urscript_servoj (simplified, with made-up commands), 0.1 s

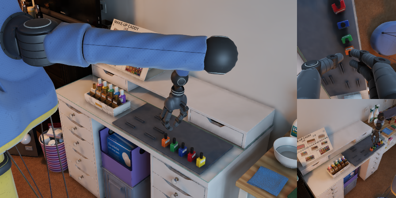R joints 91 68 -118 114 -60 -6 -20, 597 -441 149, 1 12 -99, -88 46 4, 16, tips 0 -20 177, 15 19 178, -15 18 178. Torso joints 833. Base. Camera -639 -1132 1136, 71 48 -51, 55 -83 -1
servoj([1.5960, 1.1881, -2.0636, 1.9837, -1.0427, -0.1036, -0.3432])
rq_move(229)
set_thumb([0.000, -0.020, 0.177])
set_index([0.015, 0.019, 0.178])
set_middle([-0.015, 0.018, 0.178])
set_torso([0.833])
set_base([0.000, 0.000, 0.0000])

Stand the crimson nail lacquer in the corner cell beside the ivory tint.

servoj([1.5964, 1.2606, -2.0678, 1.9419, -1.0480, -0.0644, -0.6034])
set_middle([-0.015, 0.017, 0.178])
